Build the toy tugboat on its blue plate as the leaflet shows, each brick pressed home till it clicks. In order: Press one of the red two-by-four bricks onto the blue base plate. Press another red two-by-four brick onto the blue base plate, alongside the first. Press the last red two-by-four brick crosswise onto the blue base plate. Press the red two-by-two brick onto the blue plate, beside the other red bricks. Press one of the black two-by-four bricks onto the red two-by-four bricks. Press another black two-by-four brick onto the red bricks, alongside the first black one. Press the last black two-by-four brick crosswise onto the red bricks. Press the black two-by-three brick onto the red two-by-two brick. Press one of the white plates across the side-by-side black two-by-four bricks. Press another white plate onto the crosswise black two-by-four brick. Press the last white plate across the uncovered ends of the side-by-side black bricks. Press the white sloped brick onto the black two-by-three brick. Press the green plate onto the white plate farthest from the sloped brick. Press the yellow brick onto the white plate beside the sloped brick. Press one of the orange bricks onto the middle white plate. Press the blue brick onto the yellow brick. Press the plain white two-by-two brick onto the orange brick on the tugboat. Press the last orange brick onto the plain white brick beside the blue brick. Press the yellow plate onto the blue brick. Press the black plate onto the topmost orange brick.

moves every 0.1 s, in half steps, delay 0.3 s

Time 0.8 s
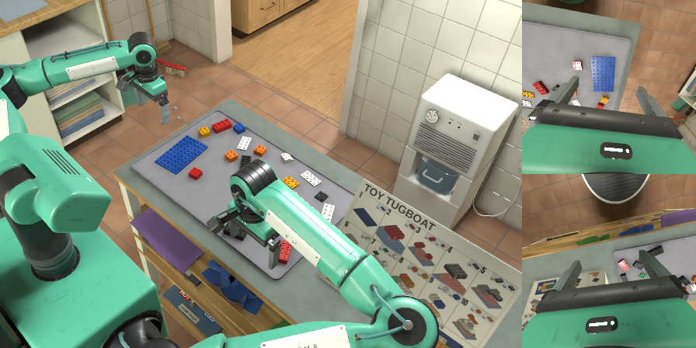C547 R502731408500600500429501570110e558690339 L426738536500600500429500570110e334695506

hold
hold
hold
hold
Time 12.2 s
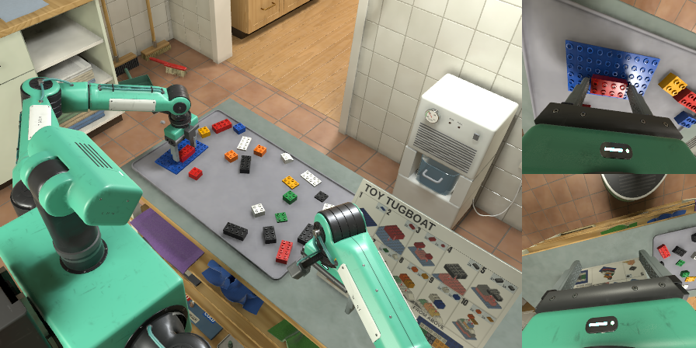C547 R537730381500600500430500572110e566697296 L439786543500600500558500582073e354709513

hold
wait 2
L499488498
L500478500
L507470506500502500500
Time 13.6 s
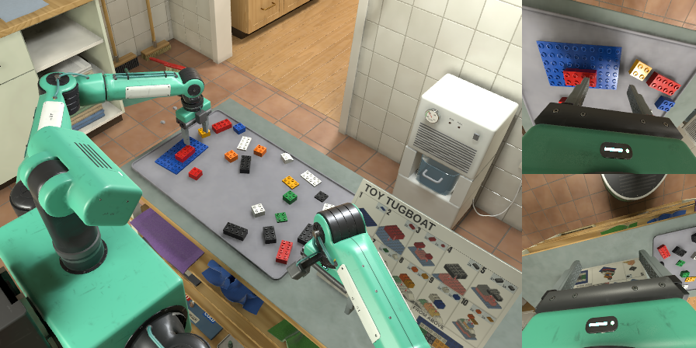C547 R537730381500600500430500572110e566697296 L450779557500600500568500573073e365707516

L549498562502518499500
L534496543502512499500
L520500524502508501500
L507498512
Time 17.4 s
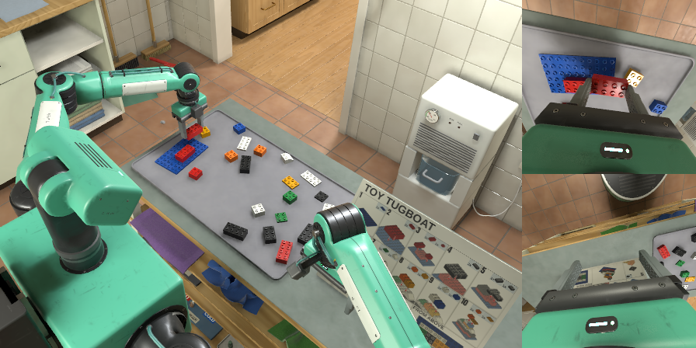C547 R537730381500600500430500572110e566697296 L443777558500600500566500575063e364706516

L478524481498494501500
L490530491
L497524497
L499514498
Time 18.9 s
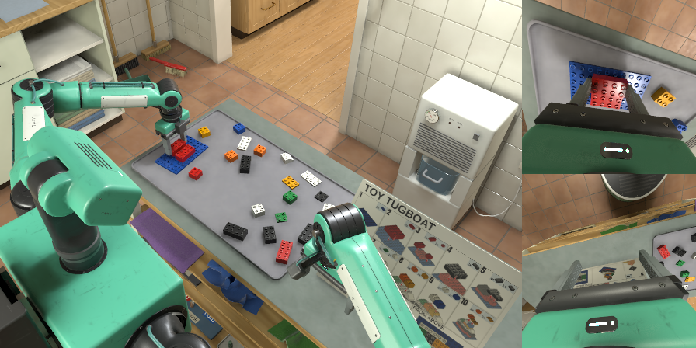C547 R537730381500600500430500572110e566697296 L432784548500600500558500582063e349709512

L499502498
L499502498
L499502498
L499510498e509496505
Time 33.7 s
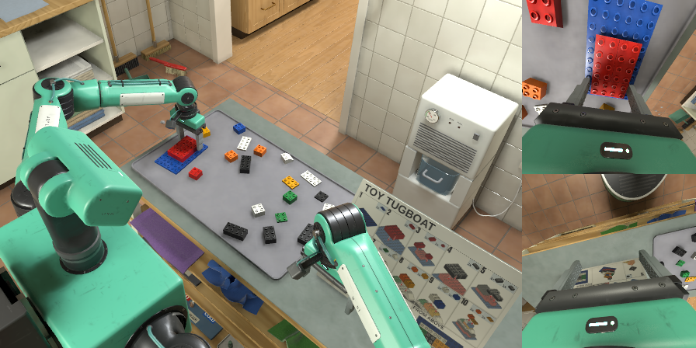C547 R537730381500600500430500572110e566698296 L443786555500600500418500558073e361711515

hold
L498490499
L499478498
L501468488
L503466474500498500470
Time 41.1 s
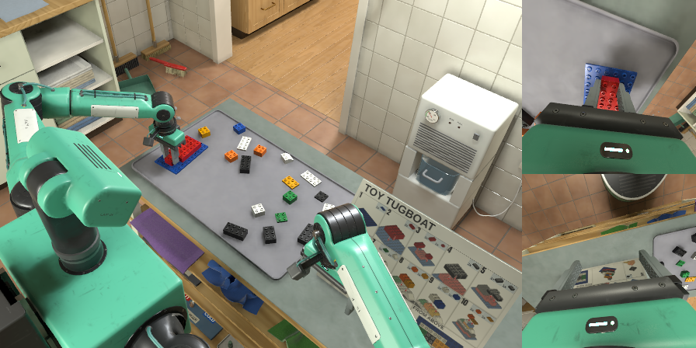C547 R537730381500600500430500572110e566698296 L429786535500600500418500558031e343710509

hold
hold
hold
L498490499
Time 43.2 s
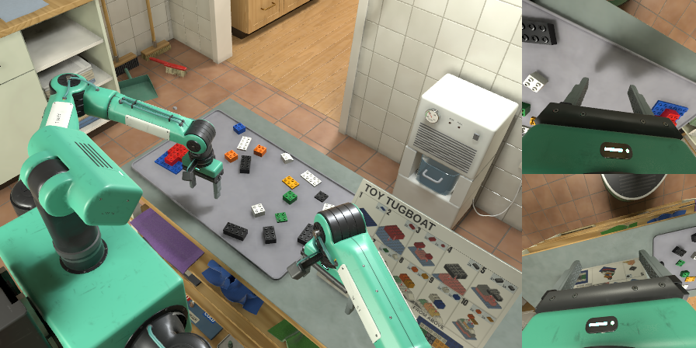C547 R537730381500600500430500572110e566697296 L462779493500600500412500548076e374709518

L552498425500494500500
L544498440500494500500
L530498459
L518498474
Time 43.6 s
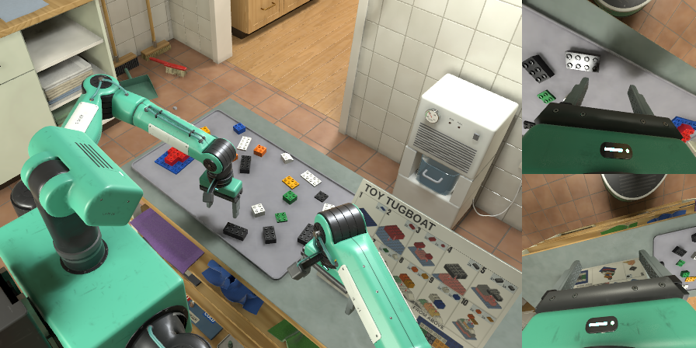C547 R537730381500600500430500572110e566697296 L476779475500600500410500544076e395710518

hold
L501500496
L498500499
hold
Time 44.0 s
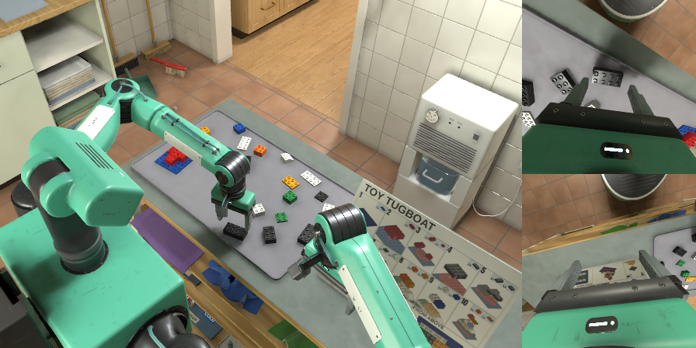C547 R537730381500600500430500572110e566697296 L484779465500600500409500541076e408711515

hold
hold
hold
L495500503
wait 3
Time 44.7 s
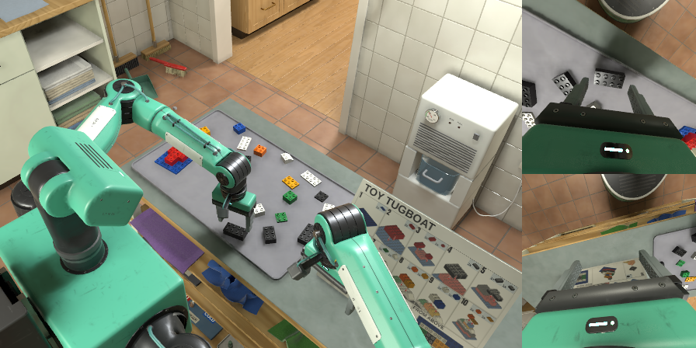C547 R537730381500600500430500572110e566697296 L484779464500600500409500542076e408711515

L498506499e504496499
L498514499500498500500
L498526499
L498534499
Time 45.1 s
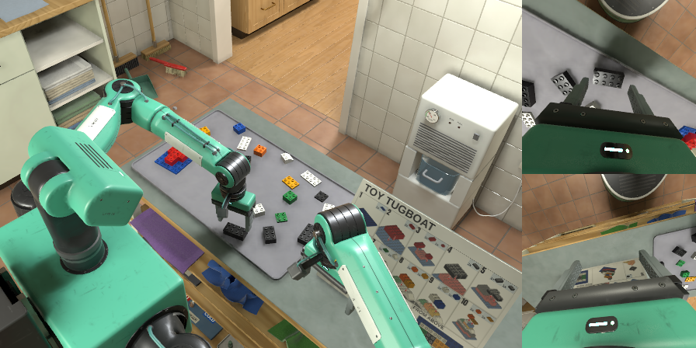C547 R537730381500600500430500572110e566697296 L484780465500600500409500542076e408711515

L496530499
L498520499
L498508499
hold
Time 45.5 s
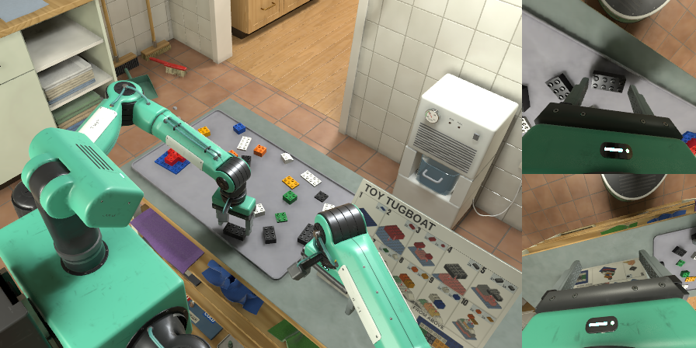C547 R537730381500600500430500572110e566698296 L484785465500600500409500541076e408713515

L498498499500500500475
hold
hold
hold
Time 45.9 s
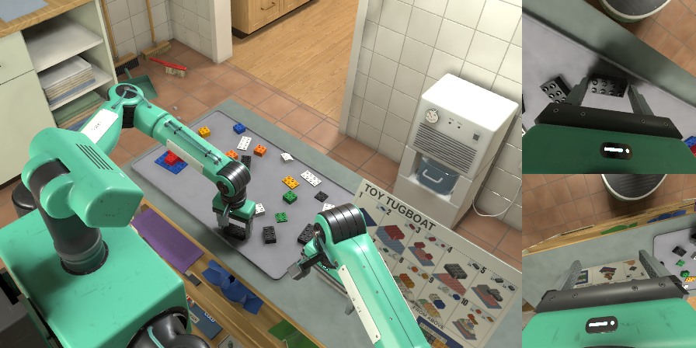C547 R537730381500600500430500572110e566698296 L484788465500600500409500541076e408715515

hold
hold
L490498514500508500500
L482494528500516500500
L472490546501526498500
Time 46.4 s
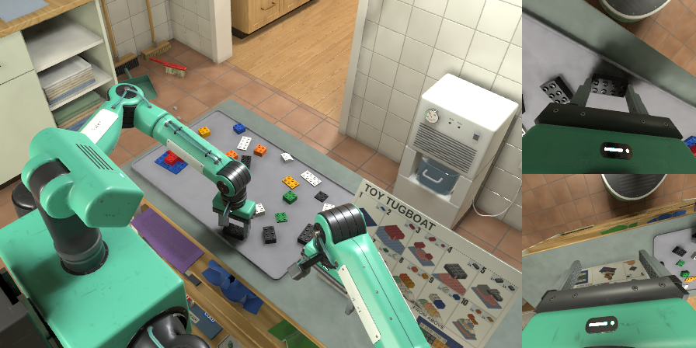C547 R537730381500600500430500572110e566698296 L484788465500600500409500541063e408715515

L469486560501534498500
L464484567500538500500e439480510
L464480567500538500500e442480506
L464480567500538500500e443482504
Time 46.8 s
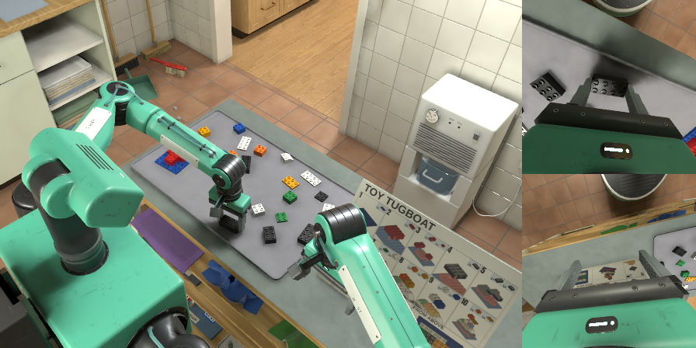C547 R537730381500600500430500572110e566698296 L480787472500600500416500554063e402714516

L464480567500536500500e443486503
L464478567500536500500e446484501
L464480567502538501500
L464482567502538501500
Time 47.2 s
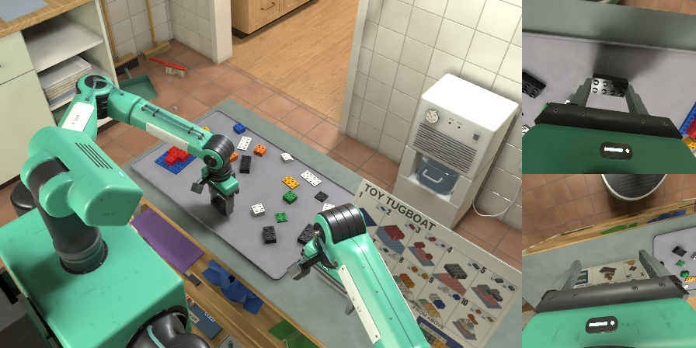C547 R537730381500600500430500572110e566697296 L472783487500600500434500575063e389710518

L465482565500538500500
L465486565500538500500
L465490565500538500500
L464494567502538501500e466494495
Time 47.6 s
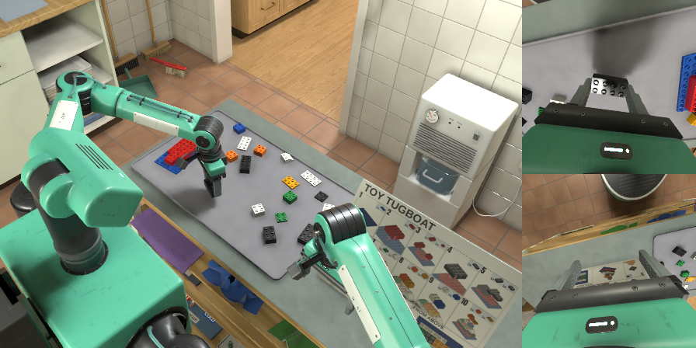C547 R537730381500600500430500572110e566698296 L465779501500600500458500591063e377707518

L464498567502538501500e466494495
L465498565500538500500e471496494
L465500565500538500500
L465498565502538501500
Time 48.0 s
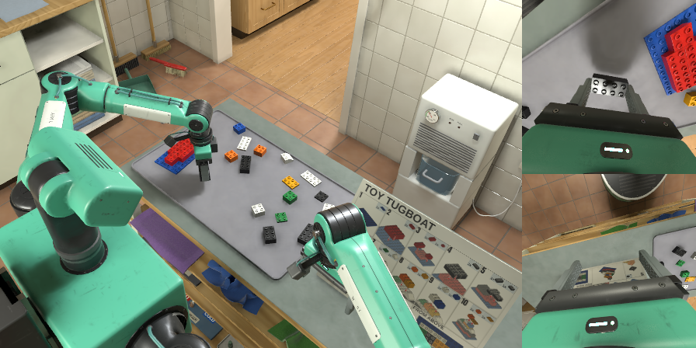C547 R537730381500600500430500572110e566698296 L458777516500600500485500599063e367706517

L465498565502538501500
L465498565500538500500
L465498565501538498500
L464498567502538499500
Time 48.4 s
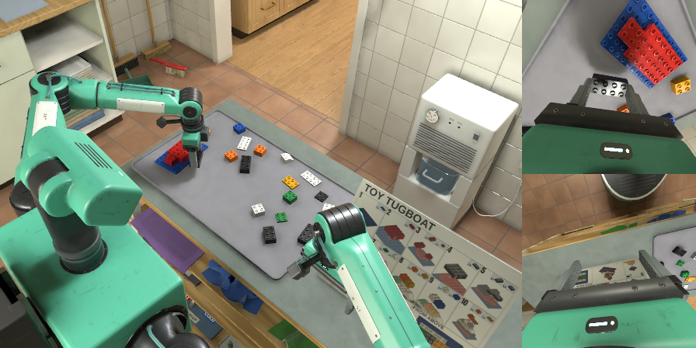C547 R537730381500600500430500572110e566697296 L450777530500600500513500599063e361706515

L465498565502536501500e494498500
L468500562500534500500e499496502
L472502554500532500500e502498501
L480506534502522501500
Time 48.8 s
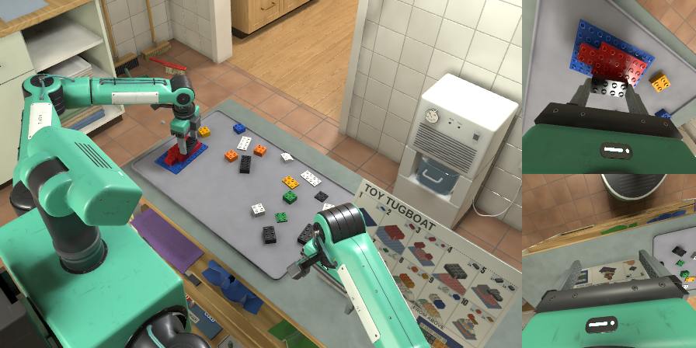C547 R537730381500600500430500572110e566697296 L442777545500600500540500591063e356707514

L492508514502510501500
L497506503
hold
hold
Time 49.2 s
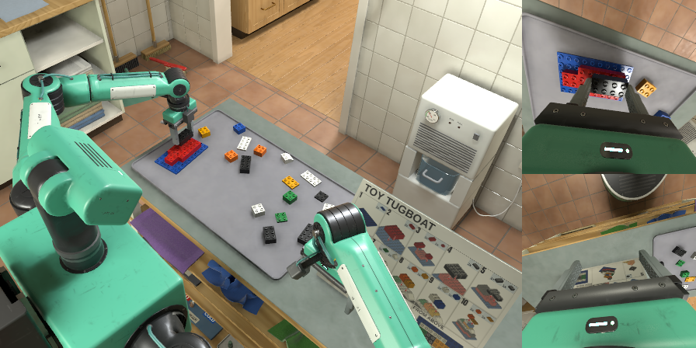C547 R537730381500600500430500572110e566697296 L437779554500600500557500582063e355706514

hold
hold
hold
L501496496
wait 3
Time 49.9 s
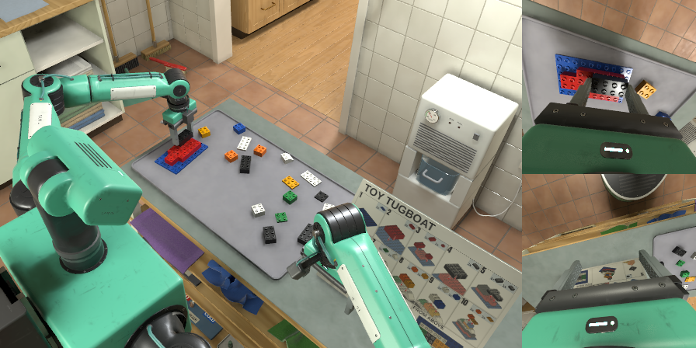C547 R537730381500600500430500572110e566697296 L437780555500600500557500582063e356707514

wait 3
L499500496
L499504496
L499504496
L499502498
L501502498
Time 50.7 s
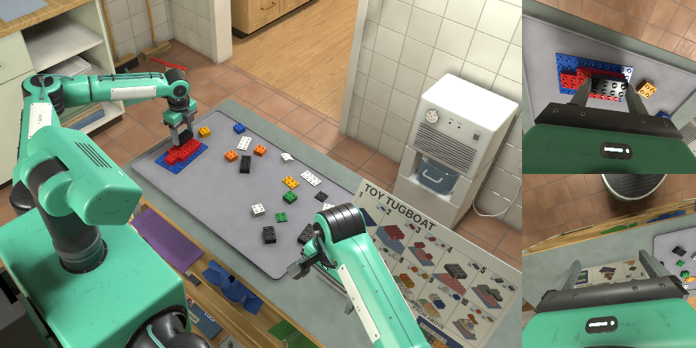C547 R537730381500600500430500572110e566697296 L438780554500600500557500582063e356707514

L501504498
L501510498
L499518498
L499524498
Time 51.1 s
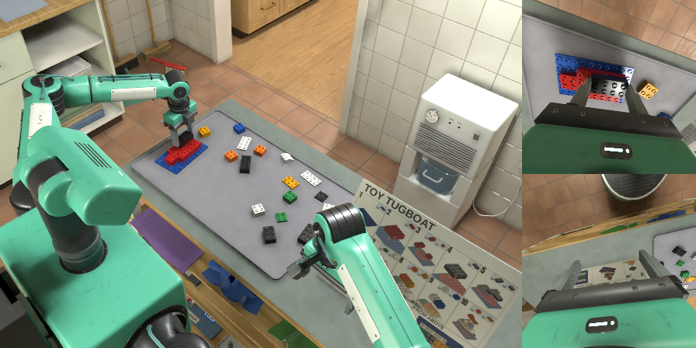C547 R537730381500600500430500572110e566697296 L438781554500600500558500582063e356707514

L499528498
L499526498498500499500
hold
hold
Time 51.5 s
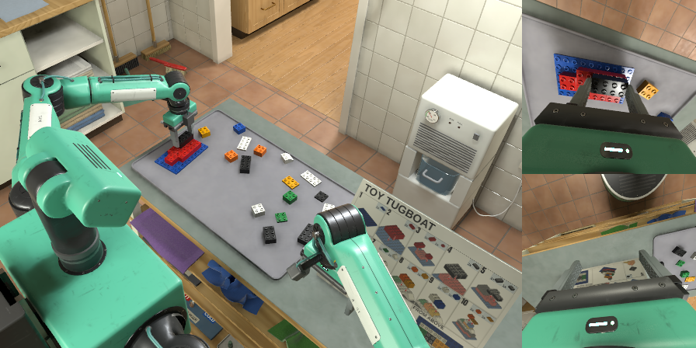C547 R537730380500600500430500572110e566697296 L438781554500600501558499582063e356708514

L499514498
L499506498
L499502498
L499498498498500499510
hold
L501496498
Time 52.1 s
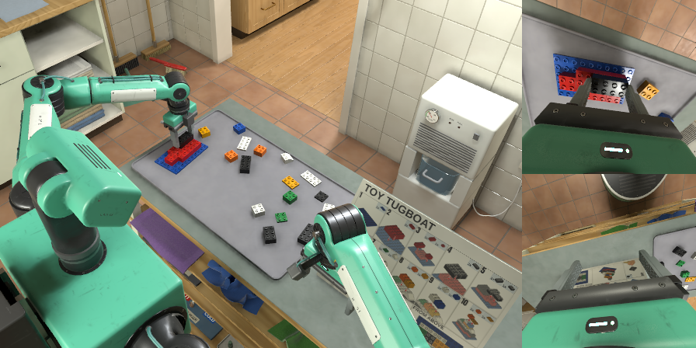C547 R537730381500600500430500572110e566697296 L438782554500600501558499582063e356708514

hold
L499496498
hold
hold
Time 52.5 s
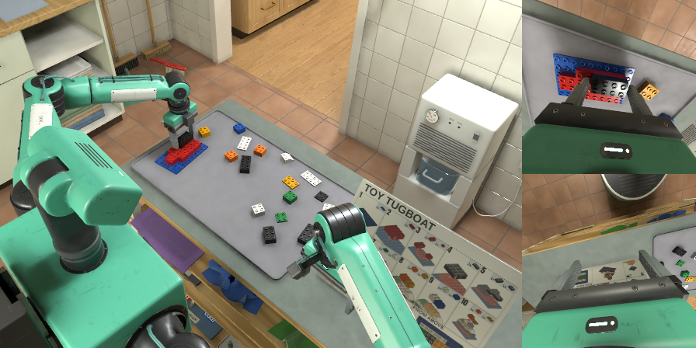C547 R537730381500600500430500572110e566697296 L438782554500600500558500582073e356708514

hold
L498490499
L501480498
L510468494502498501500
L520464489502494501503
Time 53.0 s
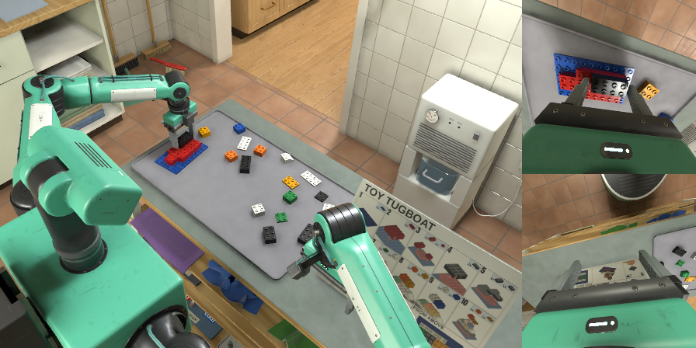C547 R537730381500600500430500572110e566697296 L438781554500600500558500582073e356708514

L541474480500488500500
Re501502502 L560488473500482500500e551492512
L581496465500476500500e568492515
L593496460500472500500e579498516
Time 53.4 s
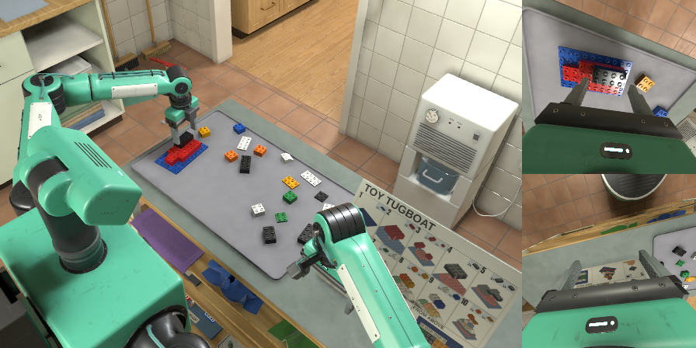C547 R537730381500600500430500572110e566697296 L441775553500600500555500584076e356706514

L597500457500470500500e586502512
L598504455500470500500e589504509
L598510455500470500500e590508505
L596512456500470500500e591508501
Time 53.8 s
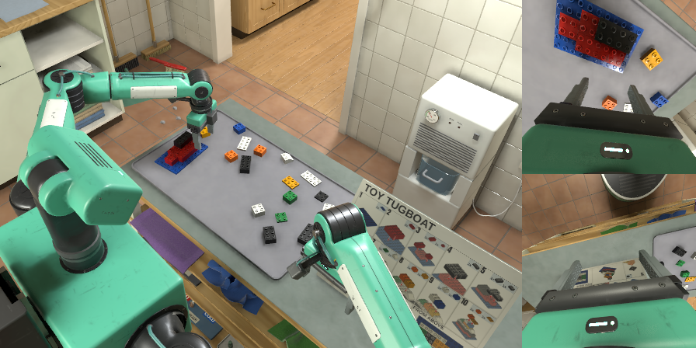C547 R537730381500600500430500572110e566697296 L459774545500600500538500592076e369705517

L586514462501474498500e584508497
L569514468501480498500e570506495
L548510478500486500500e550508493
L529506487500490500500
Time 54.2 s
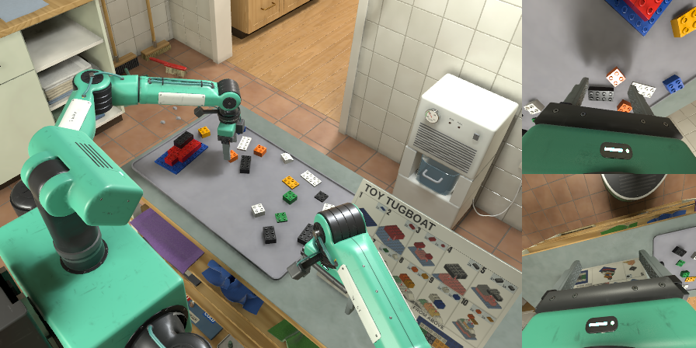C547 R537730381500600500430500572110e566698296 L480777537500600500517500599076e388706518

L510502493
hold
hold
hold
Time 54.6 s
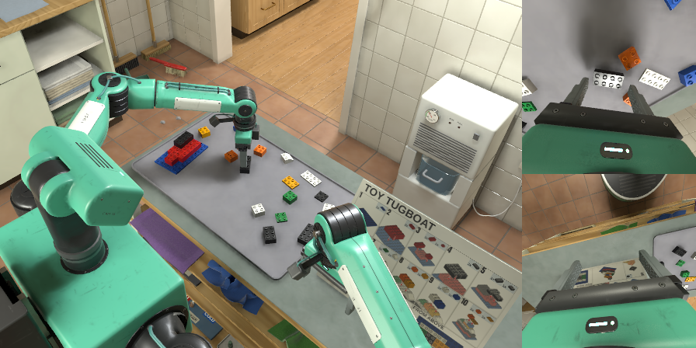C547 R537730381500600500430500572110e566697296 L489779533500600500507500600076e399707517

L500498500
hold
hold
hold
hold
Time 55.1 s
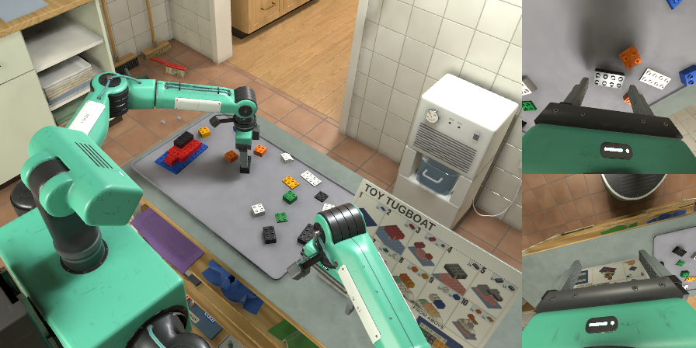C547 R537730381500600500430500572110e566698296 L490779533500600500507500600076e399708517

hold
L496498501
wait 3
L499506498
L497514497
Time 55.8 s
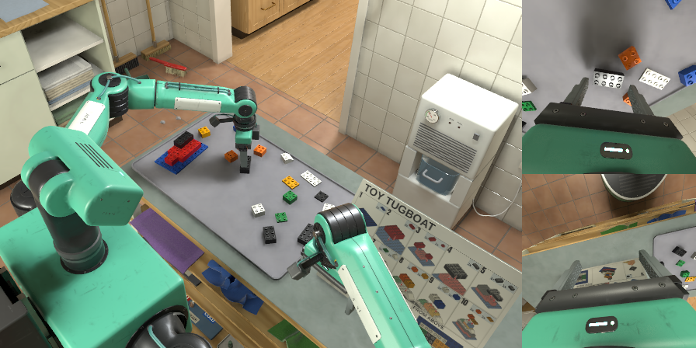C547 R537730381500600500430500572110e566698296 L489779533500600500507500600076e399708517

L496528499
L498534499
L498530499
L499520498
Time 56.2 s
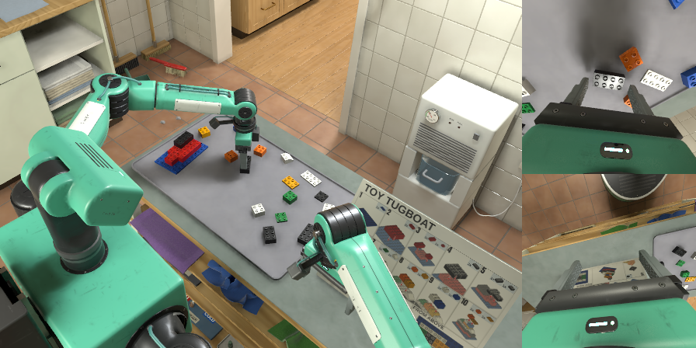C547 R537730381500600500430500572110e566698296 L489782533500600500507500600076e399708517

L499508498
L499502498
L498498499500500500475
hold
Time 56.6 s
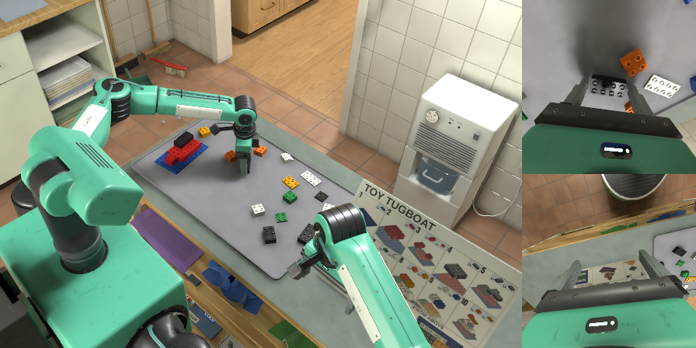C547 R537730381500600500430500572110e566698296 L489788533500600500507500600076e400712517

hold
hold
hold
hold
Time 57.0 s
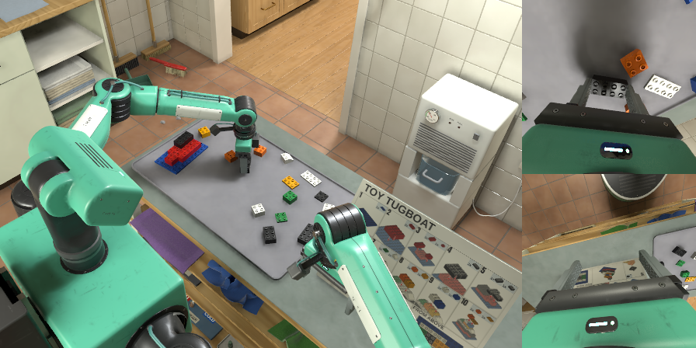C547 R537730381500600500430500572110e566698296 L489788533500600500507500600063e400712517

L499490498
L498480499
L489464503501502498500
L477454506500506500500e482476503
L459456513500514500500e467476505
L442468521500520500500e451484505
L421484530500526500500e432496506
